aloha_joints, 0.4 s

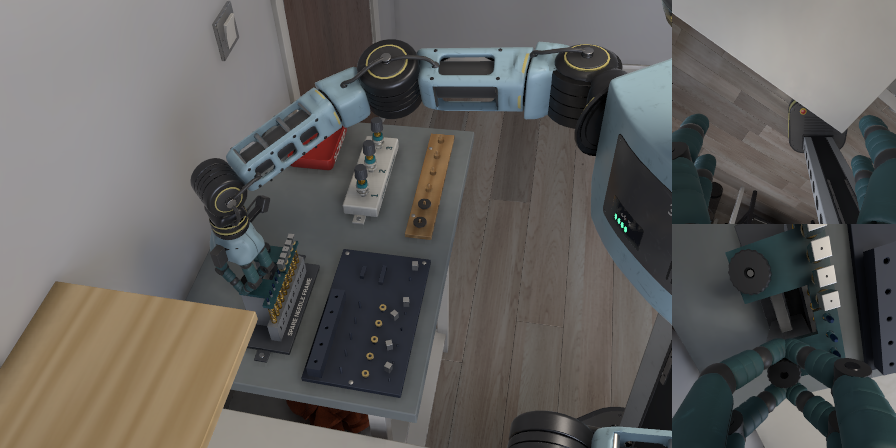R joints 90 41 -107 54 -80 76 63, 594 -365 108, 0 0 -100, -62 78 0, 0, tips 19 -4 130, 19 5 131, -19 5 130, -19 -2 130. L joints 151 46 -147 109 -56 75 -52, 443 260 285, 0 0 -100, 0 -100 0, 112, tips 19 66 131, 19 -66 131, -19 -66 131, -19 66 131. Torso joints 778. Base. Camera 628 460 1072, -16 -66 -73, -93 35 -11
[2.630, 0.811, -2.565, 1.901, -0.969, 1.310, -0.912, 1.00, 0.019, 0.066, 0.131, 0.019, -0.066, 0.131, -0.019, -0.066, 0.131, -0.019, 0.066, 0.131, 1.565, 0.721, -1.859, 0.938, -1.396, 1.328, 1.092, 0.00, 0.019, -0.004, 0.130, 0.019, 0.005, 0.131, -0.019, 0.005, 0.130, -0.019, -0.002, 0.130, 0.778, 0.000, 0.000, 0.000]

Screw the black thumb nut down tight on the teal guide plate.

[2.632, 0.812, -2.565, 1.903, -0.970, 1.310, -0.912, 1.00, 0.019, 0.066, 0.131, 0.019, -0.066, 0.131, -0.019, -0.066, 0.131, -0.019, 0.066, 0.131, 1.574, 0.722, -1.876, 0.945, -1.388, 1.323, 2.085, 0.00, 0.018, 0.021, 0.114, 0.019, -0.031, 0.103, -0.019, -0.029, 0.103, -0.019, 0.031, 0.102, 0.778, 0.000, 0.000, 0.000]
